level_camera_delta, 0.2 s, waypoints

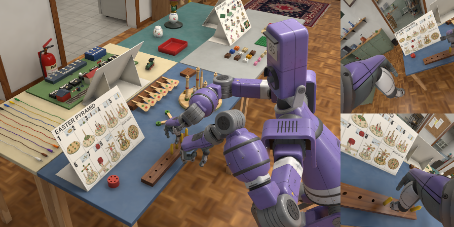R 9 1055 1284, -3 100 4, -69 -5 73, 23, tips 15 20 124, 15 73 125, 7 43 74, -10 41 66. L 76 825 885, 0 100 0, 97 0 -26, 24, tips 15 -19 124, 15 -75 126, 6 -43 74, -10 -40 66. Base. Camera 1167, 0 58 81, 100 0 0

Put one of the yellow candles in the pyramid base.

R498539502500499500490t500506500i500492500m500500499r500500499 L500500501500500500499t500500500i500500499m500500500r500500500 B500500500
